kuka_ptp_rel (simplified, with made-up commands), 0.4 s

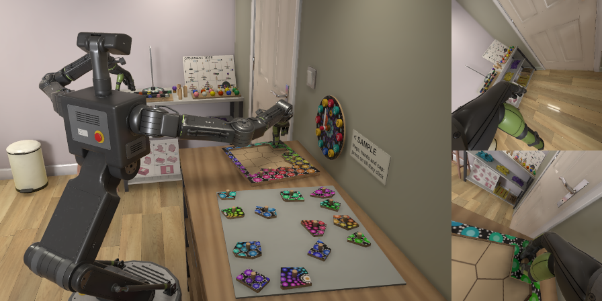R joints 71 54 -58 52 91 -64 -35, 610 -460 42, -1 0 -100, 91 42 -1, 7, tips 15 36 124, 24 57 125, 6 59 125, -10 42 59, -22 40 54. L joints 88 67 -53 125 79 -99 53, 413 269 234, 0 0 -100, -100 0 0, 96, tips 15 12 123, 21 -106 124, 4 -106 125, -13 -107 122, -28 -104 102. Torso joints 365. Base. Camera -999 -1102 748, 80 45 -40, 49 -87 0

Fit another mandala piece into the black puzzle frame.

R: PTP_REL {A1 0.12, A2 -1.40, A3 0.10, A4 -2.38, A5 -0.08, A6 0.26, A7 -1.29}
R: GRIP(0.0)
